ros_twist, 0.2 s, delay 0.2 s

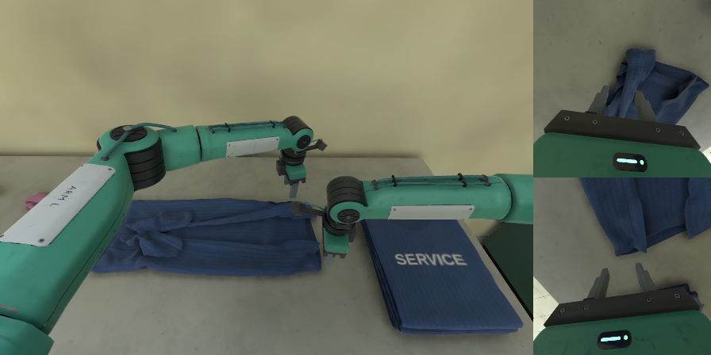R 426 -156 904, 0 0 -100, 99 -14 0, 49. L 642 -77 905, -1 0 -100, -97 -23 1, 49. Base. Head 0 46. Camera 137 -2 1475, 69 0 -72, 0 -100 0

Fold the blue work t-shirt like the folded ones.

right_twist: {linear: {x: -0.004, y: 0.021, z: -0.056}, angular: {x: 0.00, y: -0.04, z: 0.22}}
right_gripper: {position: 0.049}
left_twist: {linear: {x: 0.001, y: -0.070, z: -0.057}, angular: {x: 0.03, y: 0.03, z: -0.29}}
left_gripper: {position: 0.049}
cmd_vel: {linear: {x: 0.000, y: 0.000}, angular: {z: 0.00}}
head: {pan: 0.00, tilt: 0.00}
